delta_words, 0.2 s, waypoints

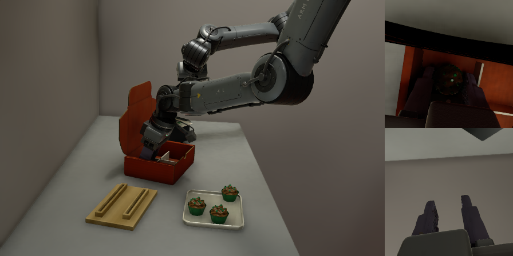R 4 280 1388, -9 62 78, -98 6 -16, 34. L -105 445 1052, -33 94 10, 31 0 95, 41. Base. Camera 475, 2 30 95, 100 -6 0

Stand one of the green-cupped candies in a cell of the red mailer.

R right 0 L right 0 tipaway 0 open 15 B500500500
